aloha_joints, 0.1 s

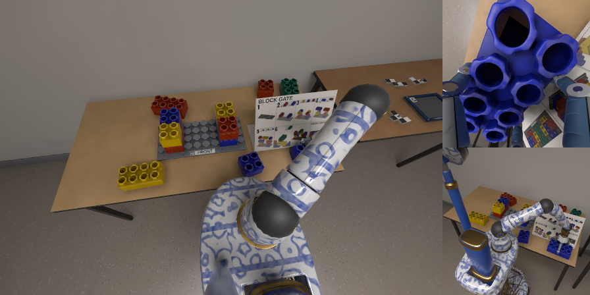R joints 51 59 0 87 0 34 -50, 384 -407 54, 0 0 -100, 100 -3 0, 119, tips 0 -80 146, 49 34 147, -52 34 148. Torso joints 571. Base. Head -8 60. Camera 6 142 859, 50 -7 -87, -14 -99 0
[0.895, 1.035, -0.003, 1.510, 0.003, 0.597, -0.869, 0.83, 0.000, -0.080, 0.146, 0.049, 0.034, 0.147, -0.052, 0.034, 0.148, 0.571, 0.000, 0.000, 0.000, -0.141, 1.046]

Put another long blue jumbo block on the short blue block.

[0.893, 1.033, -0.005, 1.510, 0.003, 0.599, -0.866, 0.73, 0.000, -0.062, 0.150, 0.037, 0.015, 0.147, -0.044, 0.023, 0.148, 0.571, 0.000, 0.000, 0.000, -0.142, 1.046]
